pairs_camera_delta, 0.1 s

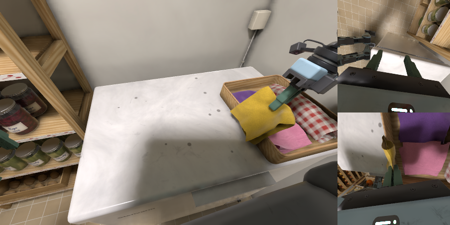R 303 -19 386, -34 70 63, 89 3 45, 3. L -323 91 261, 0 67 74, -26 -72 65, 60. Base. Camera 397, 0 -67 -74

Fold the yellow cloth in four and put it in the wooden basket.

R: position x=+20 y=+3 z=+11 rotation rx=+0.2 ry=+0.7 rz=-0.7 grip=-3 | L: rotation rx=+0.0 ry=-0.1 rz=+0.1 | base forward=+0 left=+0 turn_left=+0.0
